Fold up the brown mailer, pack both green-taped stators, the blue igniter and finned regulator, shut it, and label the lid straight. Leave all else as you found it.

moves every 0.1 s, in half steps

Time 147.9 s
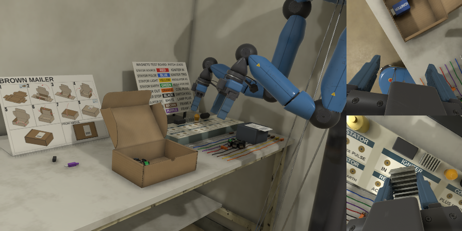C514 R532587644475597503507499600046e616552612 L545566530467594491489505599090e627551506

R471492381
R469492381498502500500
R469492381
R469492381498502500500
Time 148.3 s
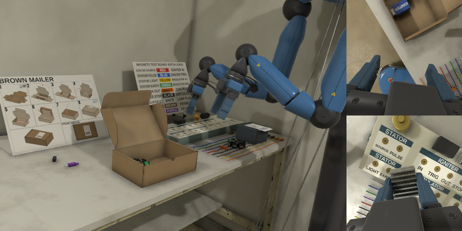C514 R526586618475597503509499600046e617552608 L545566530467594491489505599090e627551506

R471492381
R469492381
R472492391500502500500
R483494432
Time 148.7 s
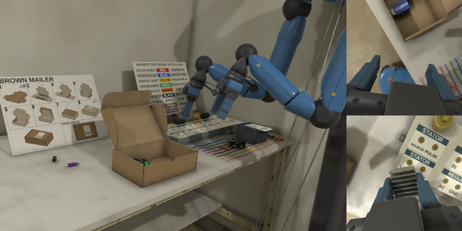C514 R520584596475597504510499599046e610551604 L545566530467594491489505599090e627551506

R495498474498500500500
hold
hold
hold
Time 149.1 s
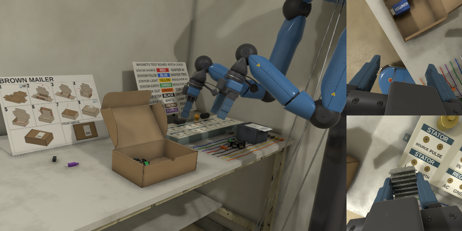C514 R520584593475597503510500599046e609551604 L545566530467594491489505599090e627551506

hold
B500501499
B501505496
B503512492
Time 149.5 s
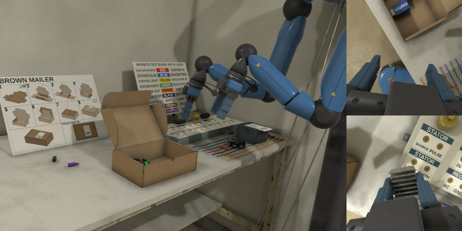C514 R520584593475597503511500599046e610551603 L544566529466594491490505599090e627551505

B504520488
B505527484
B506533480
B508538476
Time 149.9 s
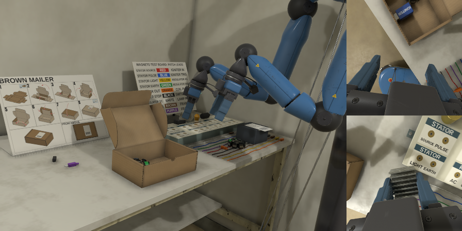C514 R521584587476597504516500599046e611551594 L542566522466594493495505600090e624551495

B509544473
B510549470
B511553467
B512557464
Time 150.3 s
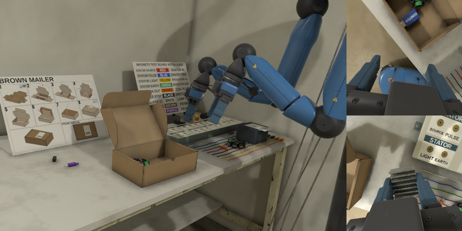C514 R523584577476597506526500597046e613551576 L537566511466594497505505600090e616551476

B513561462
B514564460
B515567458
B515568457
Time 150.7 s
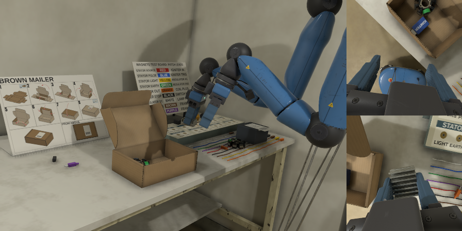C514 R523584564477597510538500593046e612551552 L529566496465594501517505598090e603551453

B515569457
B515569457
B515569457
B515568457
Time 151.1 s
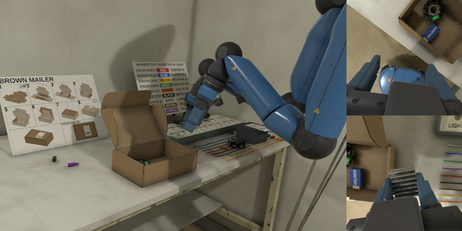C514 R522584550479597513550500587046e608551526 L519566481466594506530505595090e586551429

B515567458
B514564460
B513561462
B512558463
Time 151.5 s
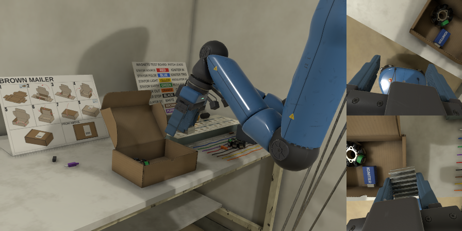C514 R518584537480597515560500580046e602551503 L507566470467594510542505591090e567551409

B511555466
B510550469
B510545472
B508539475
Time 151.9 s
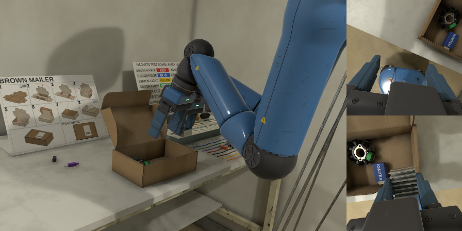C514 R515584528482597517567499574046e594551485 L497566462468594513550505586090e551551395

B507534479
B505528483
B504521487
R502498502 B503515491
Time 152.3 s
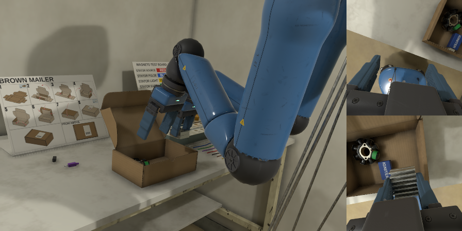C514 R513584523483597518571499571046e590551475 L492566458469594515554505584090e541551388

B502508495
hold
hold
hold
